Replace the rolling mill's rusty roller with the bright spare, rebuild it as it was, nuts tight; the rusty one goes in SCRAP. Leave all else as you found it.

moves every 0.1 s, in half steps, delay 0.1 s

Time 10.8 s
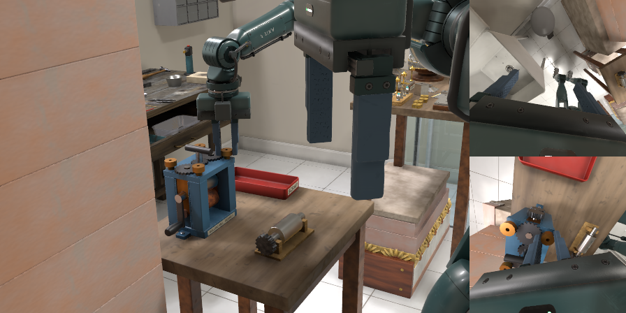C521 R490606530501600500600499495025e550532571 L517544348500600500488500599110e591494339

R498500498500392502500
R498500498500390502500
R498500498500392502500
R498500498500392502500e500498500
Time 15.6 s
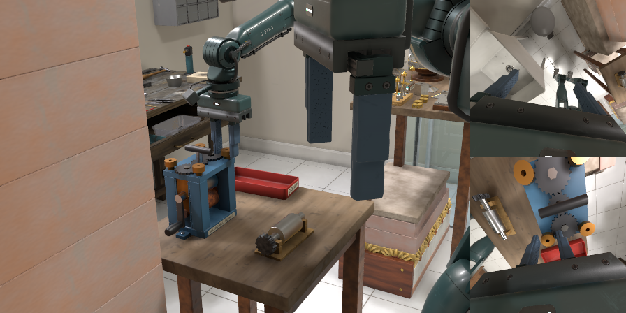C521 R490606529500600500420500560033e550528570 L517544348500600500488500599110e591494339

hold
R500500500500500500467
hold
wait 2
R500500500500492500500
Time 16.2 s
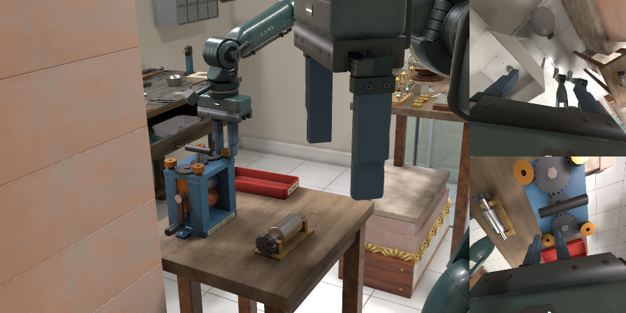C521 R490606530500600500420500560025e550528570 L517544348500600500488500599110e591494339

R500500500500454500500e498496498
R500500500500414500500
R500500500500398500500
R500500500500394500500
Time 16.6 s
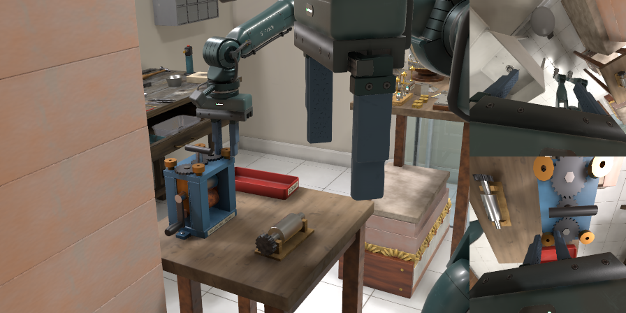C521 R490606529500600500404500529025e550528570 L517544347500600500488500599110e591494339

R498500500500392500500
R498500500500392500500e500500500
R498500500500394500500
R496500499502394500500
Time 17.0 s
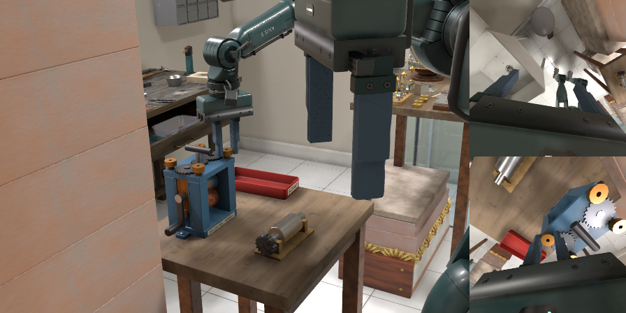C521 R491606529500600500414500450025e550529570 L517544348500600500488500599110e591494339

R496500499502392502500
R496500499500390502500e500500500
R496500499500392502500
R496500499500392502500
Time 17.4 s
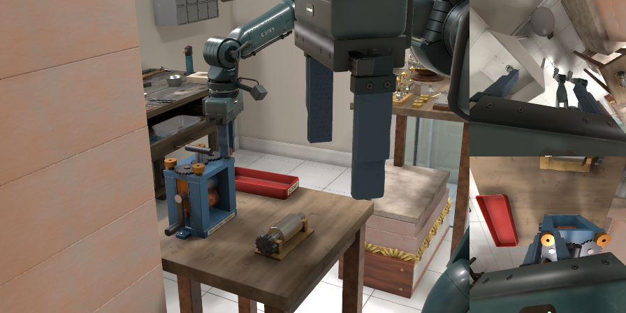C521 R491606530501600500478500402025e550530571 L517544348500600500488500599110e591494339

R496500497500392502500
R496500497500394502500e496502497
R496500497500392502500
R497500495500392502500
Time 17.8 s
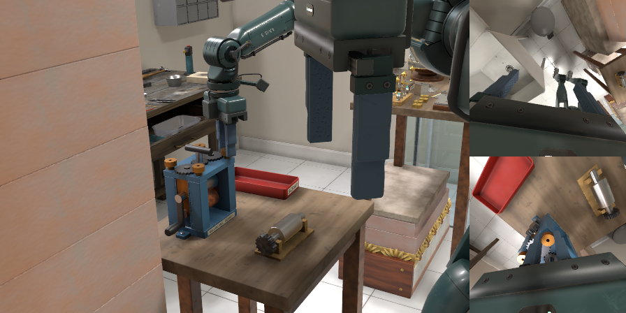C521 R491606530501600500556500417025e550531571 L517544348500600500488500599110e591494339

R497500495500392502500
R497500495500392502500e496500497
R497500495500392502500
R499500496500392502500
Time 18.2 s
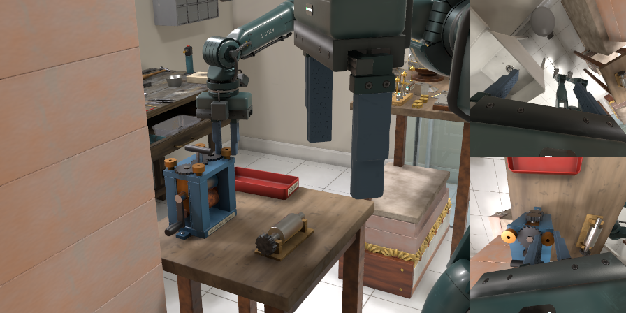C521 R491606530501600500599499485025e550531571 L517544348500600500488500599110e591494339

R499500496500392502500
R499500496500392502500e500500500
R499500496500390500500
R501500496500392500500
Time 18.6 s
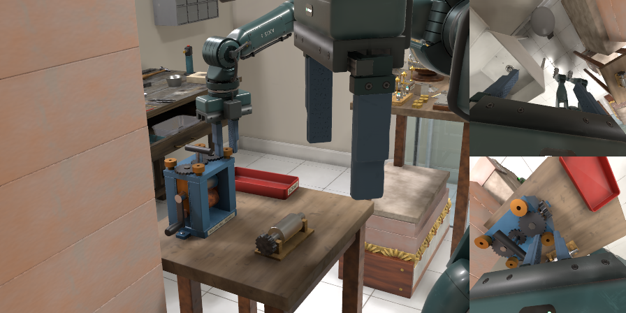C521 R490606530500600501578500562025e550532571 L517544348500600500488500599110e591494339

R501500496500392500500
R501500496500394500500e500500500
R501500496500392500500
R500500498500398500500
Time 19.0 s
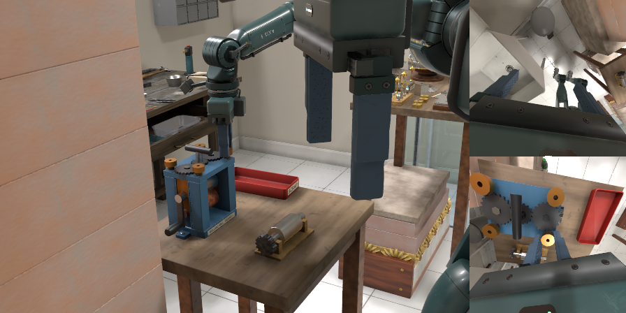C521 R490606530500600500508500600025e550533571 L517544348500600500488500599110e591494339

R500500498500438500500
R500500498500480500500
hold
hold
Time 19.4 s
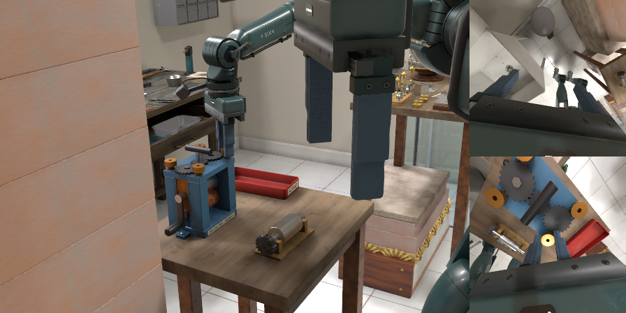C521 R490606530500600500461500592025e550533572 L517544348500600500488500599110e591494339

R500500498500500500510
R500500500500500500508
hold
hold
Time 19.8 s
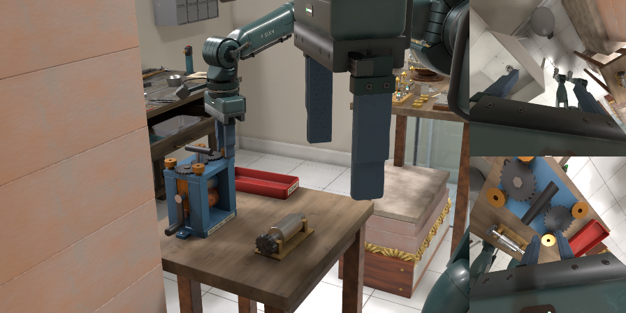C521 R490606529500600500460500592033e550533571 L517544347500600500488500599110e591494339

R500500500500524500500e498494498
R500500500500568500500
R500500500500598500500
R502500500500606500500e502492500
